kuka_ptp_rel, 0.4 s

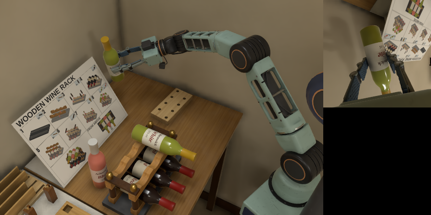R joints 2 45 -5 74 88 54 55, 792 150 242, 58 73 -35, -81 53 -24, 57. Torso joints 309. Base. Camera -144 724 1070, 53 -47 -71, -65 -76 0

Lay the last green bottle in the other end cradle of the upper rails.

PTP_REL {A1 -3.81, A2 -8.32, A3 -0.82, A4 7.28, A5 -11.53, A6 3.46, A7 -11.06}
GRIP(46.2)
